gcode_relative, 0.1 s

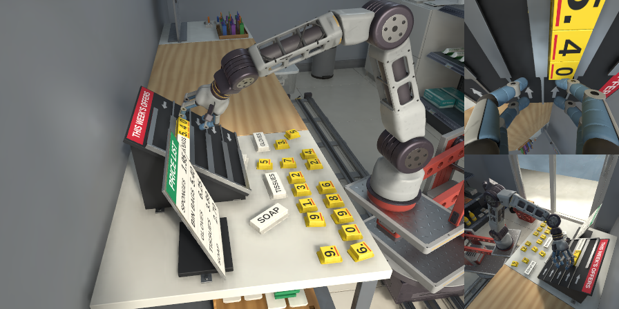R 896 -311 156, 29 -63 -72, 76 -31 57, 44, tips 18 -30 147, 18 30 147, -18 29 146, -18 -29 146. Base. Camera 1222 576 629, -38 -75 -55, -88 47 -4

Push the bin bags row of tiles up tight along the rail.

G91 G1 X-1.3 Y-1.7 Z1.3 A0.0 B0.0 C0.0 S43.4
M100 (thumb) -0.3 -0.4 -1.0
M100 (middle) 0.0 2.5 -0.2
M100 (ring) 0.0 -2.3 0.0
